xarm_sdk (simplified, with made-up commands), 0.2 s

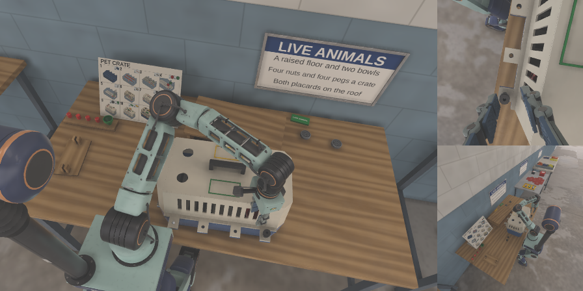R 165 -376 313, 0 0 -100, 89 45 0, 36. Base. Camera -223 -269 1192, 58 6 -81, 17 -98 5
arm.set_servo_cartesian([164.9, -375.8, 313.5, 179.9, 0.1, 116.8])
arm.set_gripper_position(224)
base.move(0.0, 0.0, 0.0)

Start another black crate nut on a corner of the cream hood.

arm.set_servo_cartesian([169.5, -357.4, 329.4, 179.8, 0.0, 125.8])
arm.set_gripper_position(242)
